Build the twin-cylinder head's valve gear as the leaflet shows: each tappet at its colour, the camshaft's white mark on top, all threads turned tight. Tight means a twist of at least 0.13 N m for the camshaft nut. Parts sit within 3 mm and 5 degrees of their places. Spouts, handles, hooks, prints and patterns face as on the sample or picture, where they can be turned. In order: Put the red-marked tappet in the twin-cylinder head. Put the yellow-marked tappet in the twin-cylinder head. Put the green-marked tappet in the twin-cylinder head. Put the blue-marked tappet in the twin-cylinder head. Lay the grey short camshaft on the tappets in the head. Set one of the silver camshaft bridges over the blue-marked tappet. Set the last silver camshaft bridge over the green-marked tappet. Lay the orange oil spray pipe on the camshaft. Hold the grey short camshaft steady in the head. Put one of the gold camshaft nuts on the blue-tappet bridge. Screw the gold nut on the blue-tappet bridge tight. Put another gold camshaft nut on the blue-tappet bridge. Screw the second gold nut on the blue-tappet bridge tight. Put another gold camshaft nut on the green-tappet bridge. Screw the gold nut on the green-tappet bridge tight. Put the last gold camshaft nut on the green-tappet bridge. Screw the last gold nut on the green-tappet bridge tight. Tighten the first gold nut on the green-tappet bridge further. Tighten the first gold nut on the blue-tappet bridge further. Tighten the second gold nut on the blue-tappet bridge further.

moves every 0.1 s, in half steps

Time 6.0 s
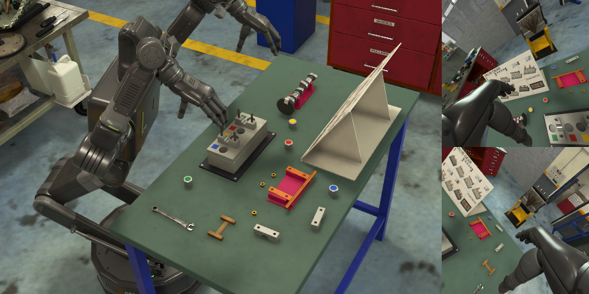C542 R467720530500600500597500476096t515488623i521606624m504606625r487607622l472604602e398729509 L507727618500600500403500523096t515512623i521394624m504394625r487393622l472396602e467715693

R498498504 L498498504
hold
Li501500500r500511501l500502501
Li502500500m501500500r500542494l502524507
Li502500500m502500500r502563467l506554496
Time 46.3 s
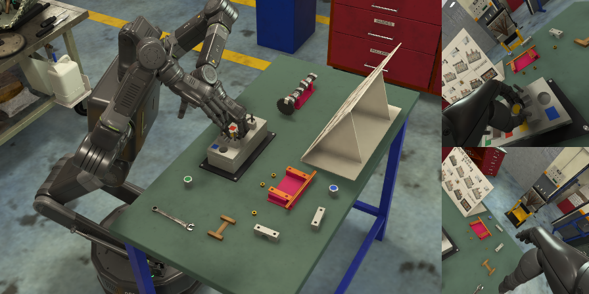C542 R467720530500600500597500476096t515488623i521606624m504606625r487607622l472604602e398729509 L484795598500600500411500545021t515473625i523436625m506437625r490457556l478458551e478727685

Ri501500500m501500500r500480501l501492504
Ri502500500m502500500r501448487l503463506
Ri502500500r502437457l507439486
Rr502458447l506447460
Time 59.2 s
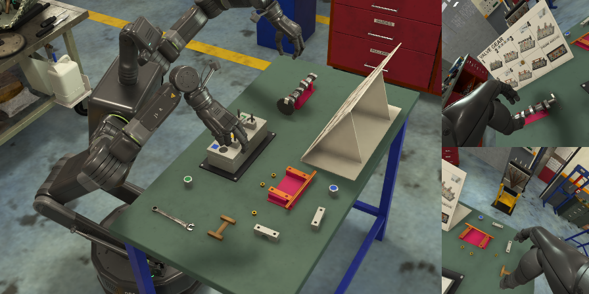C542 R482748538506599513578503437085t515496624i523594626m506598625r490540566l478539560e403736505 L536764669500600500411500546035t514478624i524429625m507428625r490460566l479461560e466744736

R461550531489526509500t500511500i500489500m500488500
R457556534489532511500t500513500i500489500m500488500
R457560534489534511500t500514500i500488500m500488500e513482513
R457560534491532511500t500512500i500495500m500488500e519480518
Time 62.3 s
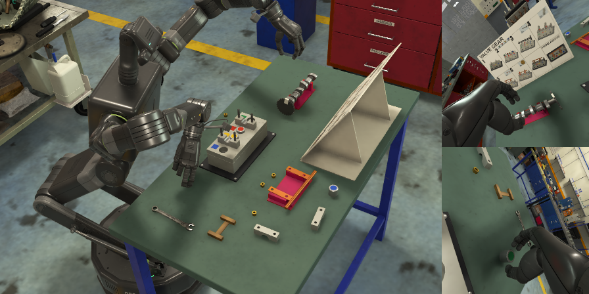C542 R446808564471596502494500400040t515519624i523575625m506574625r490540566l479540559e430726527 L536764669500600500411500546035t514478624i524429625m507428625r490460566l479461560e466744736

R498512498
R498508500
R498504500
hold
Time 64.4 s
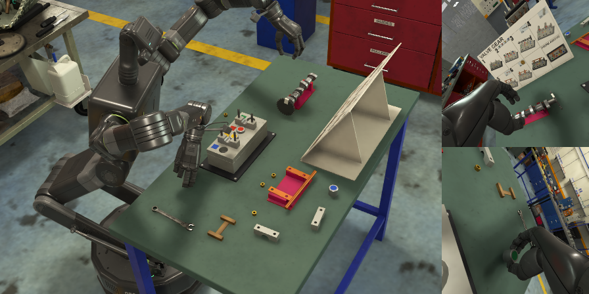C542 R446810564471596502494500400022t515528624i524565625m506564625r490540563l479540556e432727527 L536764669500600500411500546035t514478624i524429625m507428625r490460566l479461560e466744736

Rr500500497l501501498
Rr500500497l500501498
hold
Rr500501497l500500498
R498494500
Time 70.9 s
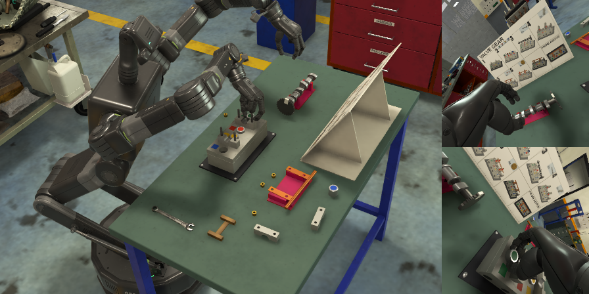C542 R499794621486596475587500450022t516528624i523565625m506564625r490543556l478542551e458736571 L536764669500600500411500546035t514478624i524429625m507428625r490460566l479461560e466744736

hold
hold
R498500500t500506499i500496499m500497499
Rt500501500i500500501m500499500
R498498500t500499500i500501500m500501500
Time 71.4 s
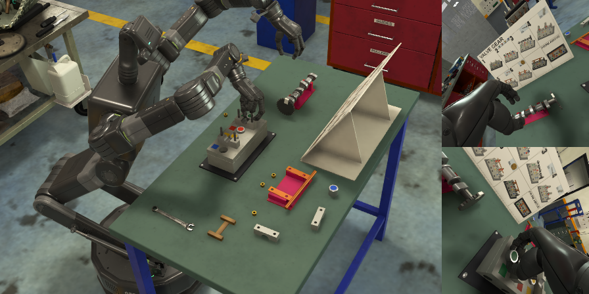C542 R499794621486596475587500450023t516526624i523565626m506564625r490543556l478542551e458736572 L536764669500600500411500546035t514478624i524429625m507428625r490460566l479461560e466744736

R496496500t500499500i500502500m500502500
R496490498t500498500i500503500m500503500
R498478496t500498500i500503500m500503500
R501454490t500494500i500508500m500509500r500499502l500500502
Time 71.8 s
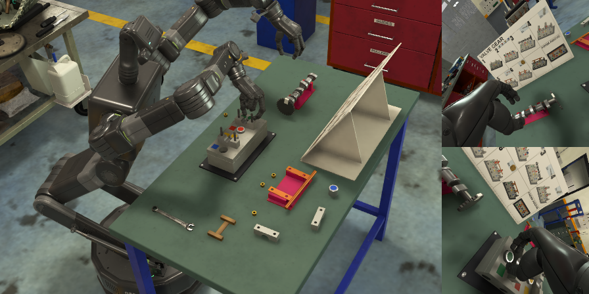C542 R499791621485596475587500450029t516524624i523569625m506568625r490543556l478542551e457736571 L536764669500600500411500546035t514478624i524429625m507428625r490460566l479461560e466744736

R504434480r500498506l500499503
R510430455504498498500t499496500r500499505l501498506e475466464
R520440431506496497500r500499503l501498505e464458447
R530464412506494497500r500500502l500500503e468474429
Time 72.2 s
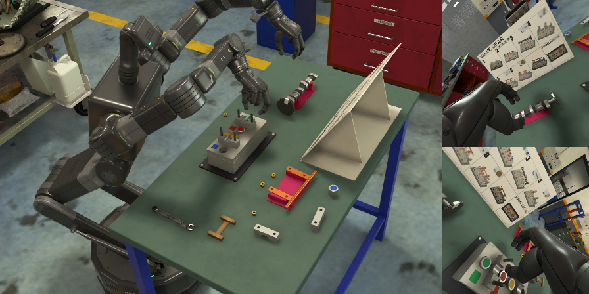C542 R503778610487597477588500452040t515519624i524575625m506575625r490541562l479539557e452729564 L536764669500600500411500546035t514478624i524429625m507428625r490460566l479461560e466744736

R536488405506494497500r500500502l500500502e479498422
R540510405508494497500r500500502l500500502
R544518409508494495500r500500502
R548524414506494495500r500500502
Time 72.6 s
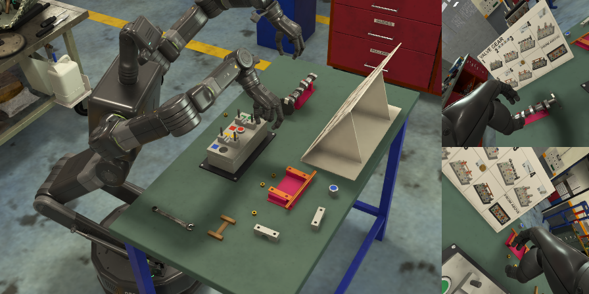C542 R513781591491598483590501456041t515519624i524575625m506575625r490541564l478539559e449731547 L536764669500600500411500546035t514478624i524429625m507428625r490460566l479461560e466744736

R550526414506494495500
R553526416508494495500
R557524417508494495500r500499501
R561526421508494497500
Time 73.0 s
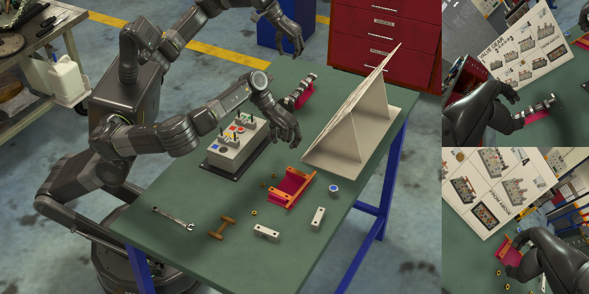C542 R525787574494599488592501460041t515519624i524575625m506575625r490540566l478539559e447739535 L536764669500600500411500546035t514478624i524429625m507428625r490460566l479461560e466744736

R563526425508494497500
R569526428508494495500
R570526432508494495500
R574526434508494495500
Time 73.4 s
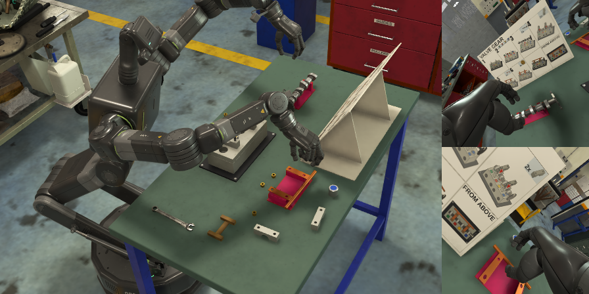C542 R541793559496600494593501464041t515519624i524575625m506575625r490540566l478539559e449748531 L536764669500600500411500546035t514478624i524429625m507428625r490460566l479461560e466744736

R576524438506494495500e528536521
R573524444506494495500e531534531
R566522454506494495500
R551524466506496497500
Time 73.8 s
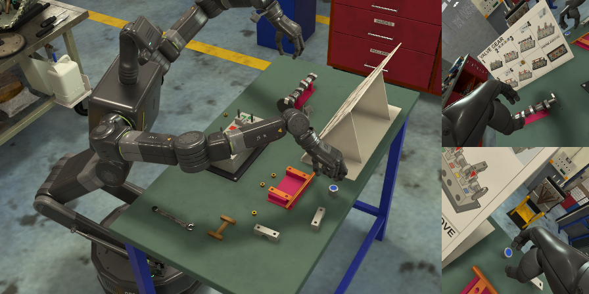C542 R556798548499600499595501468041t515519624i524575625m506575625r490540566l478539559e455756537 L536764669500600500411500546035t514478624i524429625m507428625r490460566l479461560e466744736

R538522477
R519516488502498498500
R504510496
R498506500
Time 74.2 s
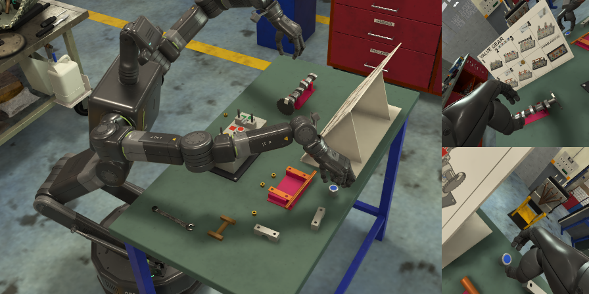C542 R560802546499600500595501469041t515519624i524575625m506575625r490540566l478539559e459761542 L536764669500600500411500546035t514478624i524429625m507428625r490460566l479461560e466744736

hold
R496500502
R496500500
hold
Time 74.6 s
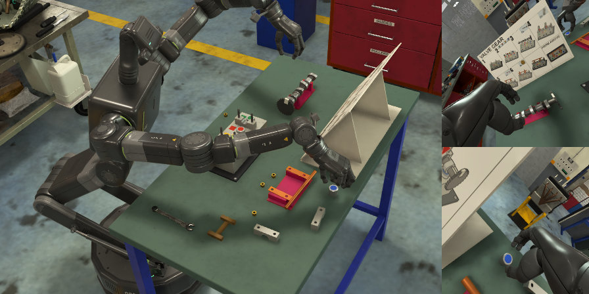C542 R560803546500600500595501469041t515519624i524575625m506575625r490540566l478539559e459761541 L536764669500600500411500546035t514478624i524429625m507428625r490460566l479461560e466744736

hold
hold
R496504502
R494510501
R494516499
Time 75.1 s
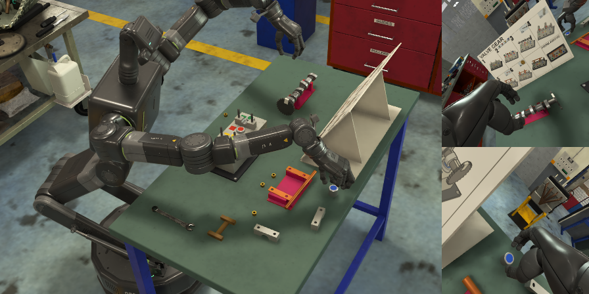C542 R560804546500600500595500469041t515519624i524575625m506575625r490540566l478539559e459761541 L536764669500600500411500546035t514478624i524429625m507428625r490460566l479461560e466744736

R494520497
R496520498
R496518498
R498512500
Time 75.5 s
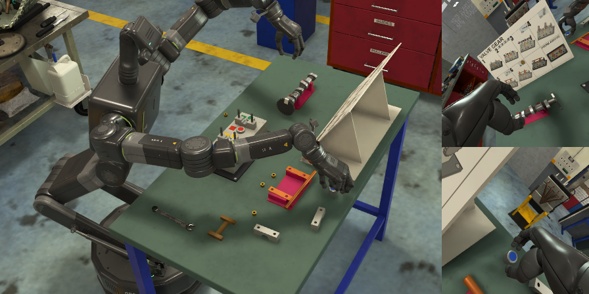C542 R560809546499600500595501469041t515519624i524575625m506575625r490540566l478539559e458764540 L536764669500600500411500546035t514478624i524429625m507428625r490460566l479461560e466744736

R496508500
hold
hold
hold
Rt500505500i500495500m500495500
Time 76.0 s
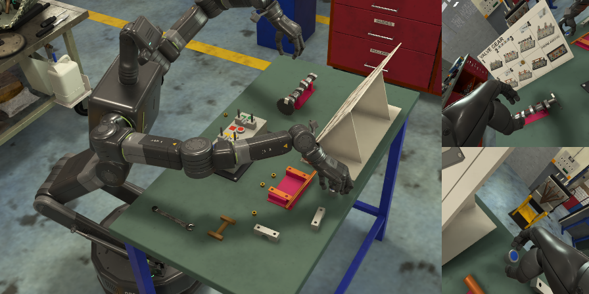C542 R560810546500600500595501469041t515519624i524575625m506575625r490540566l478539559e458764539 L536764669500600500411500546035t514478624i524429625m507428625r490460566l479461560e466744736

hold
Rt500505500i500495500m500495500
Rt500504500i500495500m500495500
Rt500504500i500495500m500495500
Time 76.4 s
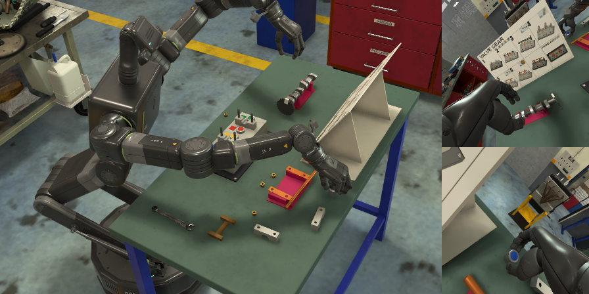C542 R560810546500600500595501469028t515525624i524568626m506568625r490540566l478539559e458764539 L536764669500600500411500546035t514478624i524429625m507428625r490460566l479461560e466744736

Rt500504500i500495500m500495500
Rt500504500i500495500m500495500
Rt500499500i500497500m500501500
Rt500506498i500498499m500498499
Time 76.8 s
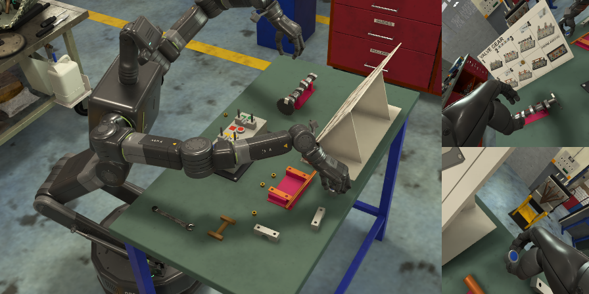C542 R560810546500600500595501469025t515525625i524564626m506566626r490540566l478539559e458764539 L536764669500600500411500546035t514478624i524429625m507428625r490460566l479461560e466744736

Rt501512497i499496498m500496498r500500497l501500498
Rt501516496i499494498m500493498
Rr500500497l501501497
Ri499493498m499493497r500500497
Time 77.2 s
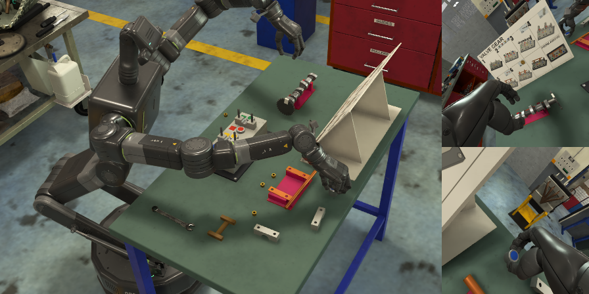C542 R560810546500600500595501469022t515528624i524565625m507565625r490540563l479540556e458764539 L536764669500600500411500546035t514478624i524429625m507428625r490460566l479461560e466744736

Rl500500498
Rr500500497l500500498
hold
Rm500494498r500501497l500501498
R498492500
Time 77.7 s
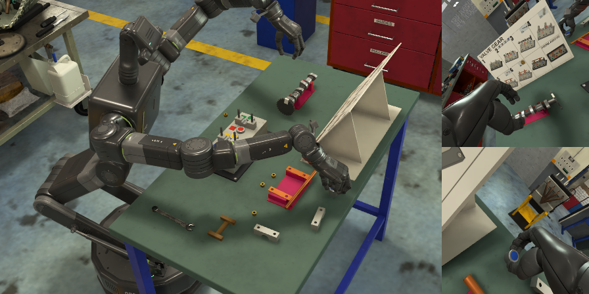C542 R560810546500600500595501469022t515528624i524564625m506565625r490540559l479540554e458764539 L536764669500600500411500546035t514478624i524429625m507428625r490460566l479461560e466744736

R496482500
R484468505500502498500r500501498l500501498
R461458515500504498500e479466468
R438452525500508500500e466456457
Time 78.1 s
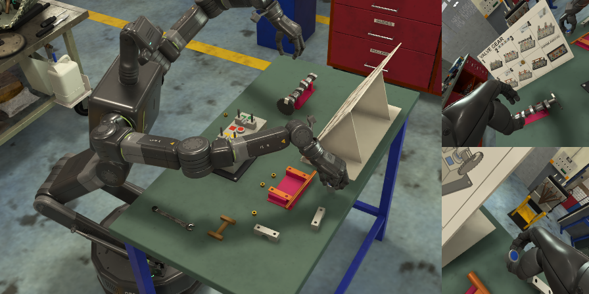C542 R557805548500600500595500468022t515528624i524564625m506565625r490541557l478542552e456760536 L536764669500600500411500546035t514478624i524429625m507428625r490460566l479461560e466744736

R421452533500510500500r500501499e460454454
R413456537500510500500e458460456
R410456538502510502500e459462464
R410456540502510502500e464464473
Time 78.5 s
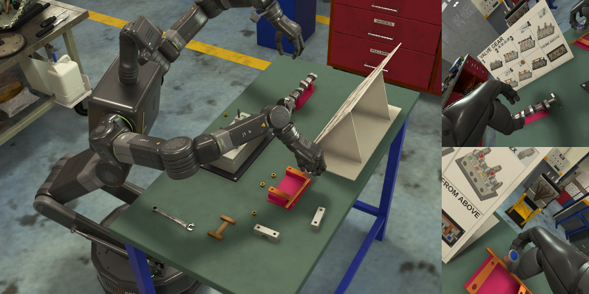C542 R539795555501600500592500461022t515528624i524564625m506565625r490542556l478542551e446751526 L536764669500600500411500546035t514478624i524429625m507428625r490460566l479461560e466744736

R410454540500512502500e464460481
R410458540500512502500
R410454540502512502500
R410456538502510502500
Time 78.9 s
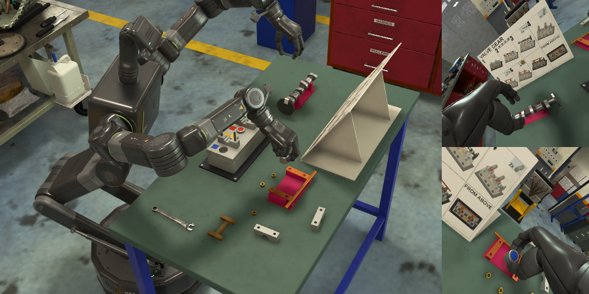C542 R521786564501600500588500453022t515528624i524564625m506565625r490542556l478542551e439743522 L536764669500600500411500546035t514478624i524429625m507428625r490460566l479461560e466744736

R410456538500510502500e474468496
R410456540500510502500e476464502
R410456540500512502500e475460506
R410458540502512500500e477462508
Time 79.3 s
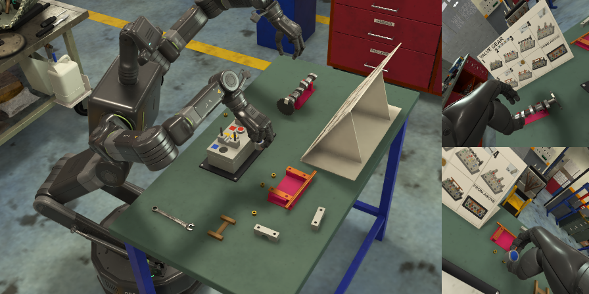C542 R502778572500600500585500447022t515528624i524564625m506565625r490542556l478542551e433736521 L536764669500600500411500546035t514478624i524429625m507428625r490460566l479461560e466744736

R408460542502512500500e479462512
R408472542500510502500
R406488544500510502500
R420514537502510502500
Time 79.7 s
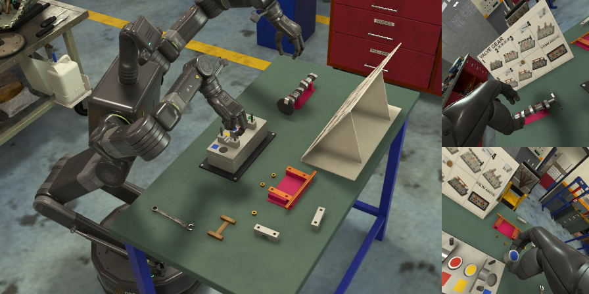C542 R483773580501600500580499440022t515528624i524564625m506565625r490542556l478542551e429729523 L536764669500600500411500546035t514478624i524429625m507428625r490460566l479461560e466744736

R444544525502508502500
R469560513e514508505
R488558505
R496544502
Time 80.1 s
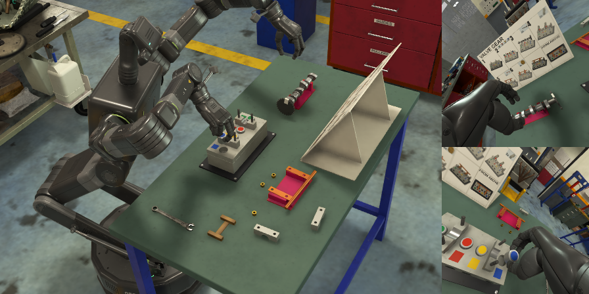C542 R475783584501600501578500437022t515528624i524564625m506565625r490542556l478542551e431730524 L536764669500600500411500546035t514478624i524429625m507428625r490460566l479461560e466744736

R496530500
R496518498
R498512498
R498508500
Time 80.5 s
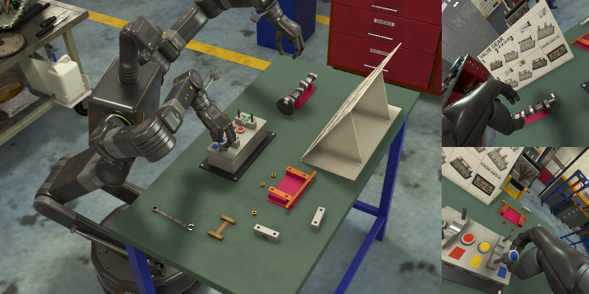C542 R475789584500600501578501437022t515528624i524564625m506565625r490542556l478542551e432732524 L536764669500600500411500546035t514478624i524429625m507428625r490460566l479461560e466744736

R498504500
hold
R498500498
hold
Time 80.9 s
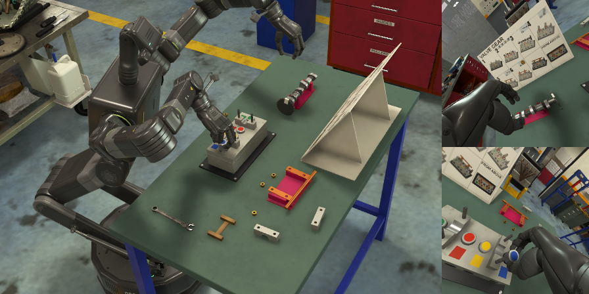C542 R475790584500600501578501437022t515528624i524564625m506565625r490542556l478542551e433732524 L536764669500600500411500546035t514478624i524429625m507428625r490460566l479461560e466744736

hold
Rt499514496i499493498r499501500
hold
hold
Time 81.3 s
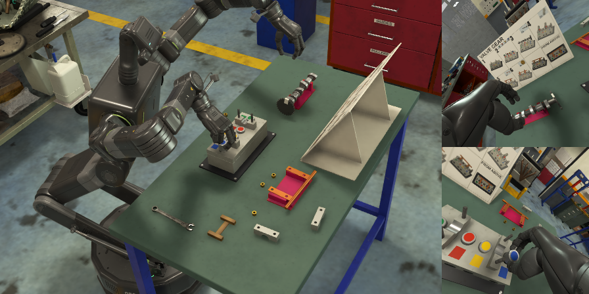C542 R475790584500600501578501437021t514528624i524564625m506565625r490543556l478542551e433732524 L536764669500600500411500546035t514478624i524429625m507428625r490460566l479461560e466744736

hold
R498500500
R498502500
R498504500500500502500
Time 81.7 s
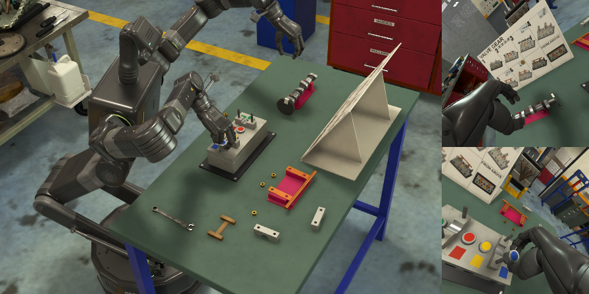C542 R475790584500600501578501437021t514528624i524564625m506565625r490543556l478542551e433732524 L536764669500600500411500546035t514478624i524429625m507428625r490460566l479461560e466744736

R498504498t502514496
R498506498
R496506498
R496506500
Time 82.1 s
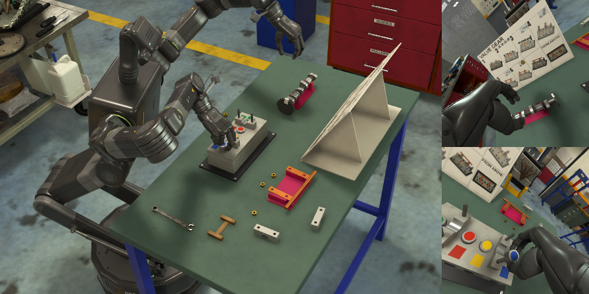C542 R475792584499600501578501437021t515528624i524564625m506565625r490543556l478542551e434733524 L536764669500600500411500546035t514478624i524429625m507428625r490460566l479461560e466744736

R498506500
R498508500
R498508500
R498506498
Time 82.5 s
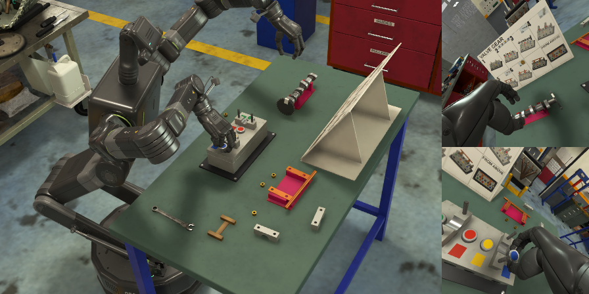C542 R475794584499600501578501437021t515528624i524564625m506565625r490543556l478542551e435734524 L536764669500600500411500546035t514478624i524429625m507428625r490460566l479461560e466744736

R498504498
hold
R498500500
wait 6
R498500500
hold
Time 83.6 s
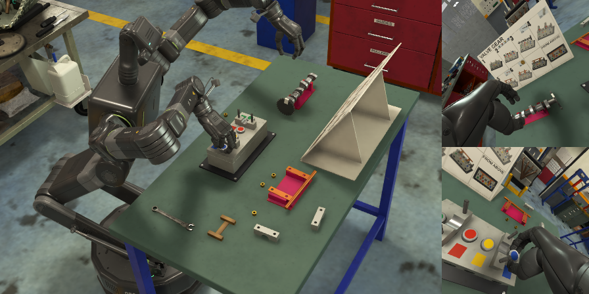C542 R475795584499600501578501437021t515528624i524564625m506565625r490543556l478542551e435734524 L536764669500600500411500546035t514478624i524429625m507428625r490460566l479461560e466744736

hold
Rt501510498i499494499m501495498 L500506498500502500500t501502500i500497500m500497500
R496498500t500503499i500498499m500498499 L504516498t501506500i500493500m500493500
Rt500499500i500501500m500501500 L512534497500506500500
R498496498t500499500m499501500 L518550496500510500500
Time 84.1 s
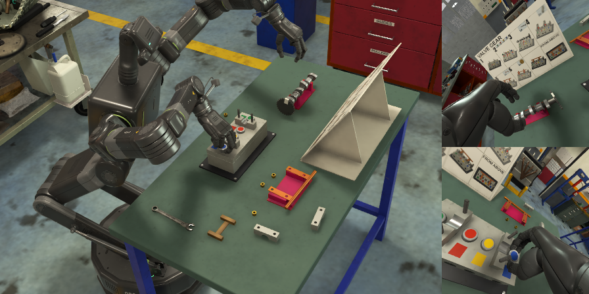C542 R475795584499600501578501437024t515527624i524565625m506566625r490543556l478542551e435734524 L537768669500600500412500548045t515483625i524423625m507423626r490460566l479461560e467746736

R498488498t500499500i500502500m500502500 L522568496500512500500t500502500e510524503
R498478500t500498500i500503500m500503500 L527576494500512500500
R498456500t500496500i500505500m500505500r500500501l500500501 L525574494500512498500
R496436496r500499502l501498503 L523568494500512498500
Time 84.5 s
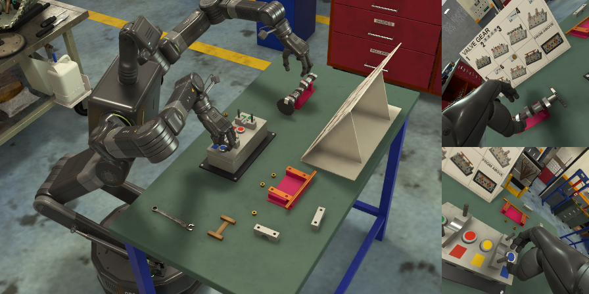C542 R475790584499600501578501437029t515524624i524568625m506569625r490543556l478542551e434732524 L543784668500600500417500555048t515485625i524422625m507422626r490460566l479461560e470752737

R489420483i500503500m500502500r500498506l501497504e463474491 L514554495500508500500
R481418468r500499504l500499504e450476480 L508542497500504500500
R466434447l500500503 L502524498
R454458428r500500502l500500503 L500510498
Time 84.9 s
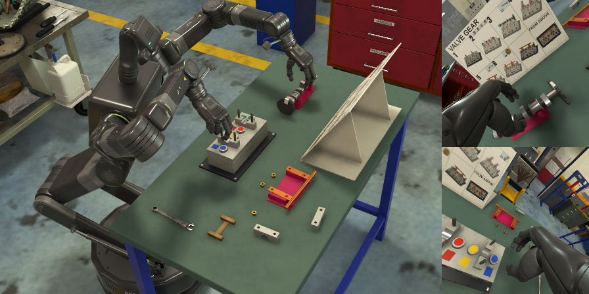C542 R472775578499600501578501437034t515522624i524571625m506571625r490541561l478540556e423728519 L546794668500600500419500559048t515485625i524422625m507422626r490460566l479461560e471756736

R449474415 L498504498
R449480413498500500500r500500502 L498502498
R449482415r500500502l501500501
R449482417r500500502l501500501e416546451 L498500500
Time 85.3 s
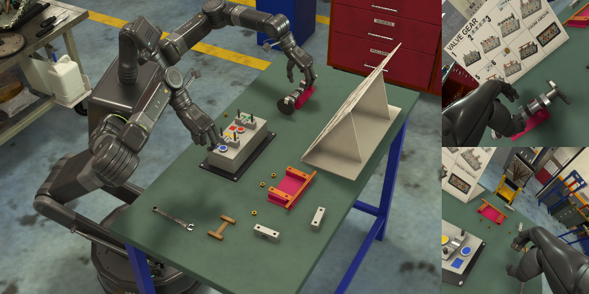C542 R462770560500600501578501437034t515522624i524571625m506571625r490541564l478539558e407736506 L546795668500600500419500558048t515485625i524422625m507422626r490460566l479461560e471756737

R447482415m501500500l501500501e413550456
R449480415r500499501
R453482422r500499501
R458486430
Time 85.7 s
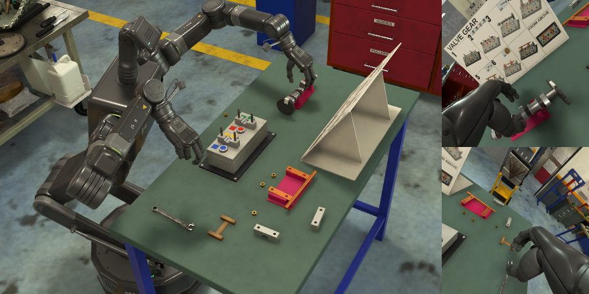C542 R451766542500600501578501437034t515522624i524571625m507571625r490540565l479539559e390748498 L546795667500600500419500558048t515485625i524422625m507422626r490460566l479461560e471756737

R465486443
R472488455
R481490470
R487494483
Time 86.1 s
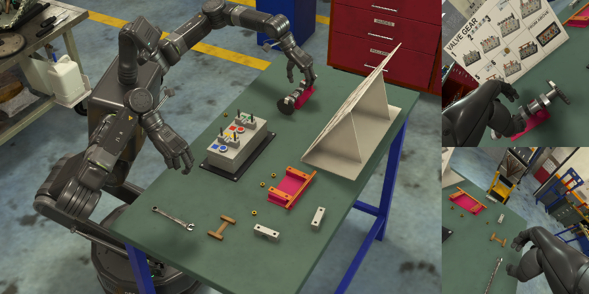C542 R445764532500600501578501437034t515522624i524571625m507571625r490540566l479539559e382756496 L546795667500600500419500558048t515485625i524422625m507422626r490460566l479461560e471756736

hold
hold
R498498500
hold
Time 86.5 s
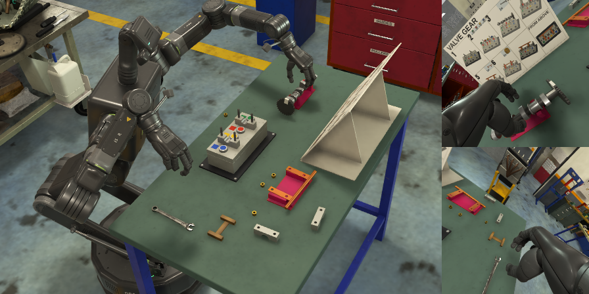C542 R445764531499600500578501437034t515522624i524571625m507571625r490540566l479539559e381756495 L546795667500600500419500558048t515485625i524422625m507422626r490460566l479461560e471756736

hold
R498498502500500498500 L498498500502502502500
L498500500504502504500
L498506500507500511500
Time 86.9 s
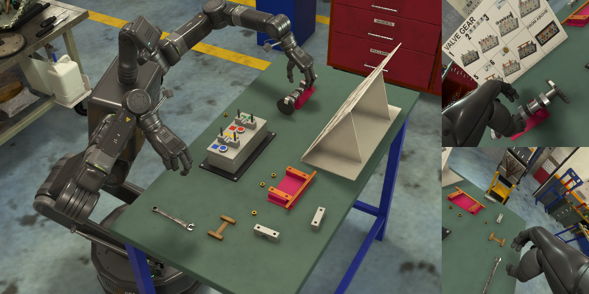C542 R445764531500600500578500437034t515522624i524571625m507571625r490540566l479539559e381756495 L546795667497600502419497559048t515485625i524422625m507422626r490460566l479461560e472756736

L498514500509500515500
L500522500509500515500
L500528500509502513500e516496479
L498528500
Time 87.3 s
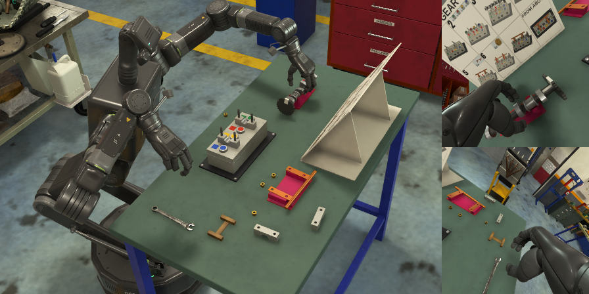C542 R445764531500600500578500437034t515522624i524571625m507571625r490540566l479539559e381757495 L546801667487599509421484559048t515485625i524422625m507422626r490460566l479461560e475755731

L498524500
L498520502
L498516504
L498512502
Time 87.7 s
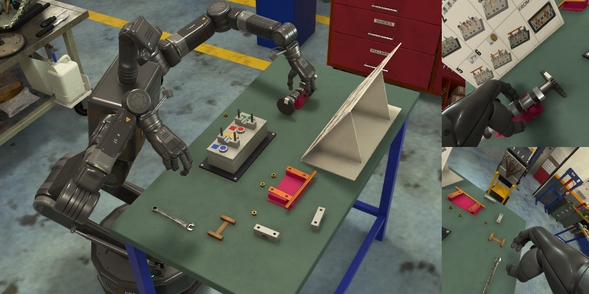C542 R445764531500600500578500437034t515522624i524571625m507571625r490540566l479539559e381757495 L545805668487599509421484559048t515485625i524422625m507422626r490460566l479461560e476757731

L498508500
hold
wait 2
Lt500494500i500505500m500506500
hold
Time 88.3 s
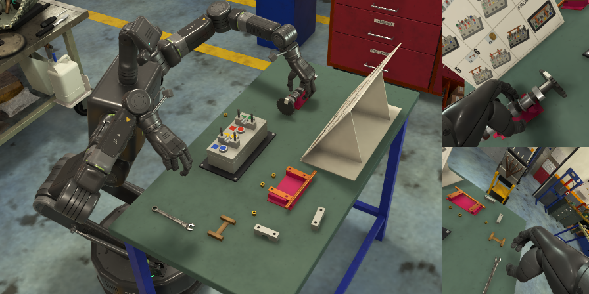C542 R445764531500600500578500437034t515522624i524571625m507571625r490540566l479539559e381757495 L545806667487599509421484559046t515484625i524423625m507423626r490460566l479461560e476757731

Li500505500m500506500
Lt500495500i500505500m500506500
Lt500496500i500505500m500506500
Lt500496500i500505500m500506500
